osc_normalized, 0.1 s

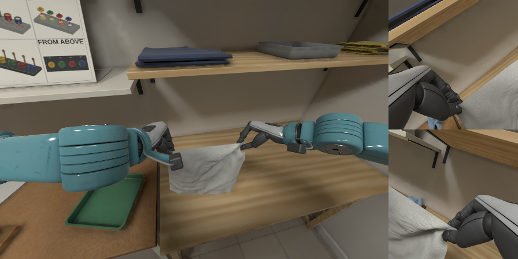R 416 -235 320, 17 44 -88, 97 10 24, 0, tips 17 42 125, 22 51 126, 7 46 124. L 414 -2 355, 21 -25 -95, -96 14 -25, 0, tips 12 -41 124, 21 -46 124, 4 -47 125. Base. Head -12 38. Camera 147 -18 632, 77 -16 -62, -21 -98 0

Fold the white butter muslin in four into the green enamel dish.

[0.000, 0.000, 0.000, 0.000, 0.000, 0.000, 0.99, 0.000, 0.000, 0.000, 0.000, 0.000, 0.000, 0.000, 0.000, 0.000, 0.000, 0.000, 0.000, 0.000, 0.000, 0.000, 1.00, 0.000, 0.000, 0.000, 0.000, 0.000, 0.000, 0.000, 0.000, 0.000, 0.000, 0.000, 0.000, 0.000, 0.000]
